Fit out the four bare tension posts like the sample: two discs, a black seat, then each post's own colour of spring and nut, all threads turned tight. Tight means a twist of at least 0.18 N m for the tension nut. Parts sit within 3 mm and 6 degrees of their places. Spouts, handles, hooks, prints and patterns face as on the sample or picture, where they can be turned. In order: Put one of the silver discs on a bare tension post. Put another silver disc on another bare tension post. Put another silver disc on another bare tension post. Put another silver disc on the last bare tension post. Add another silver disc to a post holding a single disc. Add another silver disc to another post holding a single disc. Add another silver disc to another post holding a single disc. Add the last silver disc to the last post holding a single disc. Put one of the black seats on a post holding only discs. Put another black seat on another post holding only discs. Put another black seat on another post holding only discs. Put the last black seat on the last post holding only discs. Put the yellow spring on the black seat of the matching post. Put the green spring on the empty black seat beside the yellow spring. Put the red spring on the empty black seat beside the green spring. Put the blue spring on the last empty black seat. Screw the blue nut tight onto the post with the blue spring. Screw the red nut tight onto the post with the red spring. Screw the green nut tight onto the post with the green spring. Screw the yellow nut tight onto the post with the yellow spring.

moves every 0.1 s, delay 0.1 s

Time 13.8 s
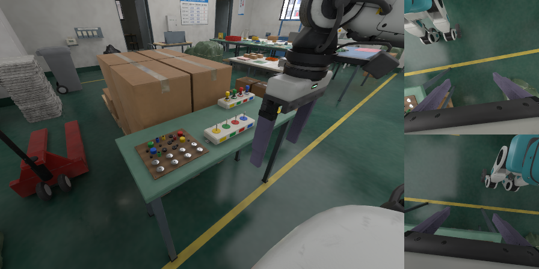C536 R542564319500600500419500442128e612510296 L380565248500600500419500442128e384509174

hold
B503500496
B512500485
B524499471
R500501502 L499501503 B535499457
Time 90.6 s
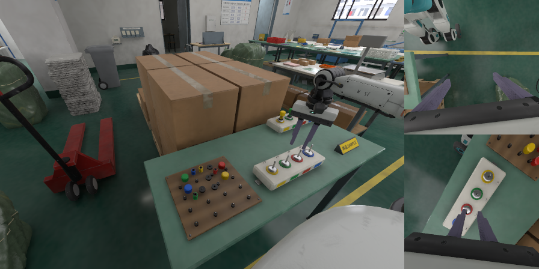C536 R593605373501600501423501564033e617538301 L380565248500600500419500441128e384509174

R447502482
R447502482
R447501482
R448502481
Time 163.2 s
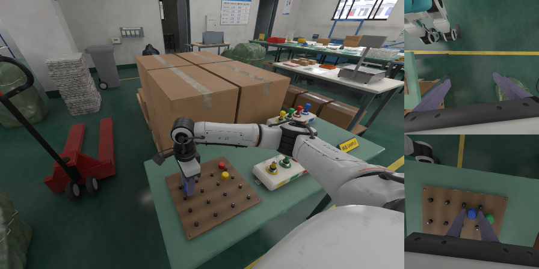C536 R485630338500600500455500589037e560565332 L380565248500600500419500441128e384509174

hold
R500500500500500500486
hold
hold
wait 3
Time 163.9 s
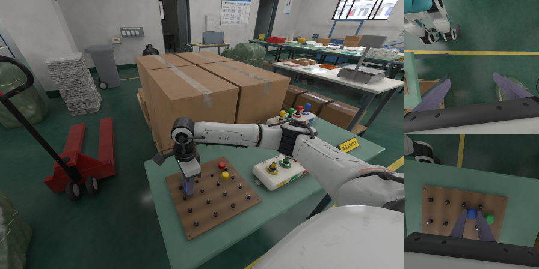C536 R485630338500600500455500589028e560565332 L380565248500600500419500441128e384509174

R500492500
R500479500500500500493
R504470502500499500504
R513469504500496500500
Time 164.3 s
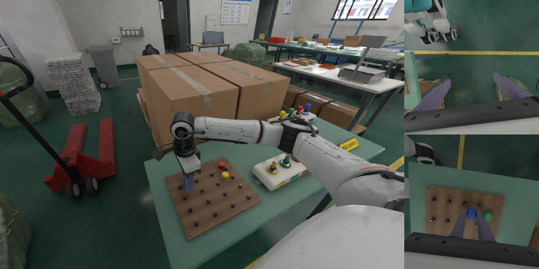C536 R486624339500600500455500589028e560564333 L380565248500600500419500441128e384509174

R525474508500494500500
R540483512500493499500
R549489515500493499500
R551492516500493500500
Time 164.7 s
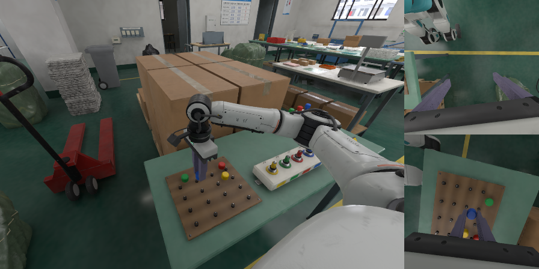C536 R499614343500600501447499585028e570558332 L380565248500600500419500442128e384509174

R551492516499493500500
R550491515499493499500
R550491516500493499500
R551491516500493499500
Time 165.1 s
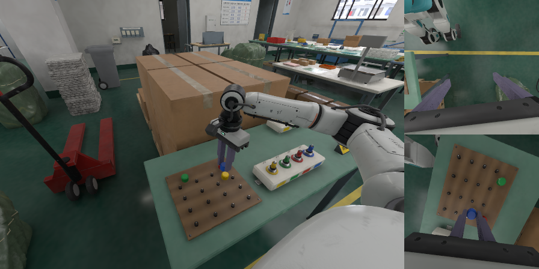C536 R522610350500600500438500579028e590552326 L380565248500600500419500441128e384509174

R551491516500493500500
R550491516500493500500
R551492515500493499500
R551492516500493499500
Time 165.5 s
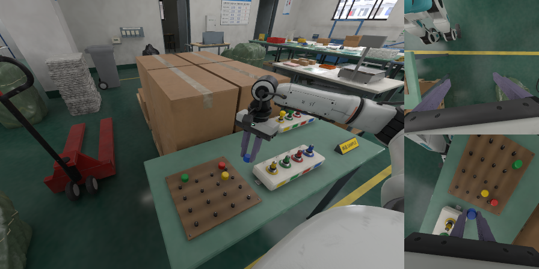C536 R544606358499600500430500571028e604545316 L380565248500600500419500441128e384510174

R550493517500493500500
R550496516500493500500
R551498516501492499500
R552500516501492499500
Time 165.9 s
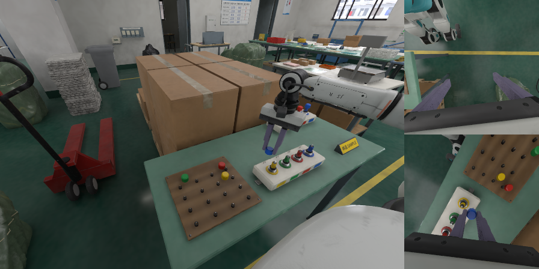C536 R567604365499600499423500563028e613540307 L380565248500600500419500441128e384509174

R552500516500493499500
R551500516500493499500
R551500516501493499500
R551500516501493499500
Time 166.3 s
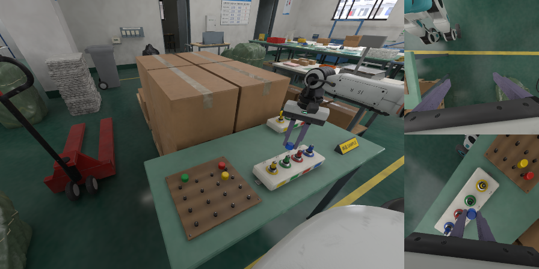C536 R590604372500600499416500554028e616537303 L380565248500600500419500441128e384509174

R551500516500492500500
R551500517500492499500
R543504514501493499500
R530510510501493499500
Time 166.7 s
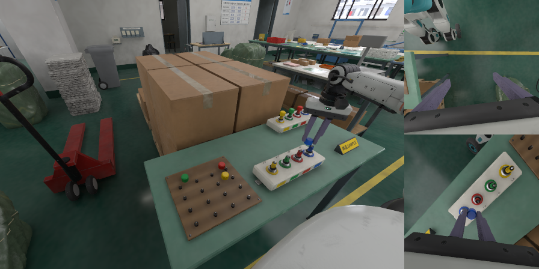C536 R612604380499600500410500545028e615538304 L380565248500600500419500441128e384509174

R517510506500494499500
R506505503500497499500
hold
hold
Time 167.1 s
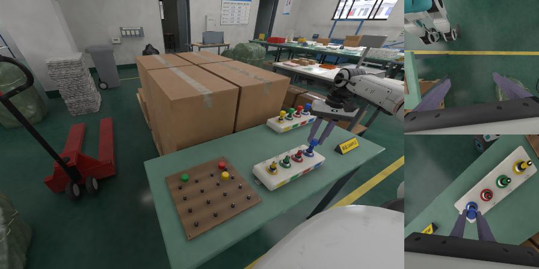C536 R618607382500600500408500538028e613540307 L380565248500600500419500441128e384509174

hold
R500501500
R500503500
R500505500
R499506500
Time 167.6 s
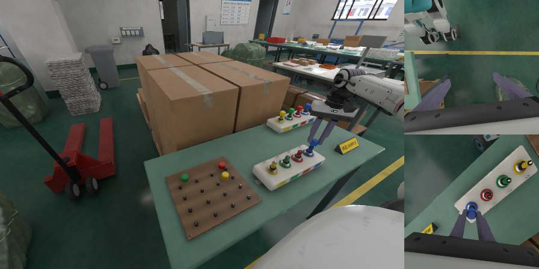C536 R618608382500600500408500538028e613540307 L380565248500600500419500441128e384509174

R500505500
hold
hold
R500501500500523500500
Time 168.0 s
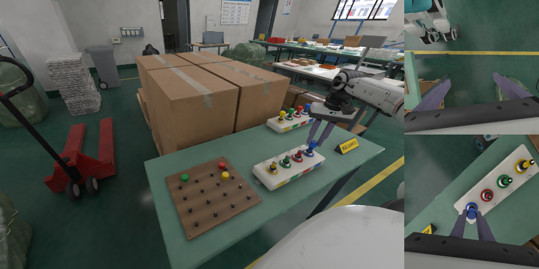C536 R618609382500600500408500538028e613540307 L380565248500600500419500441128e384509174

R500501500500545500500
R500501500500552500500
R500501500500553500500
R500501500500553500500
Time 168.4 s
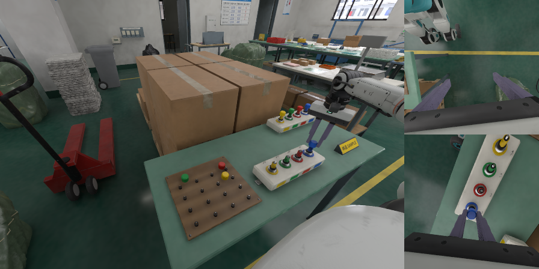C536 R618609382500600500440500580028e613540307 L380565248500600500419500442128e384509174

R500501500500553500500
R500501500500553500500
R500501500500553500500
R500501500500553500500
